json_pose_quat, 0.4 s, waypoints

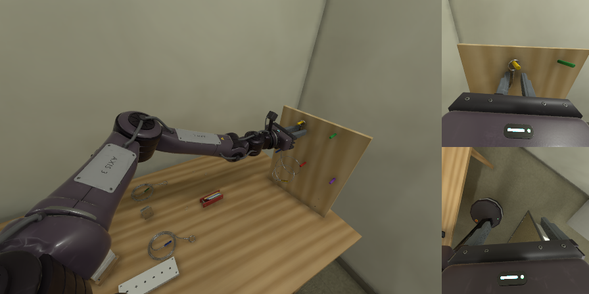R 342 -523 1258, 0 0 -100, 0 -100 0, 110. L 781 55 1099, 81 -59 -3, -59 -81 -2, 24. Base. Head 28 37. Camera 131 39 1463, 70 38 -60, 47 -88 0
{"right": {"position": [0.342, -0.523, 1.258], "rotation": [0.001, -1.000, 0.000, 0.001], "gripper": 0.110}, "left": {"position": [0.781, 0.055, 1.099], "rotation": [0.209, 0.682, -0.227, 0.663], "gripper": 0.024}, "base": [0.000, 0.000, 0.000], "head": [0.489, 0.647]}

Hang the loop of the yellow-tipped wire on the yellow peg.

{"right": {"position": [0.343, -0.522, 1.258], "rotation": [0.001, -1.000, 0.000, 0.000]}, "left": {"position": [0.750, 0.081, 1.099], "rotation": [0.206, 0.683, -0.224, 0.664], "gripper": 0.033}}
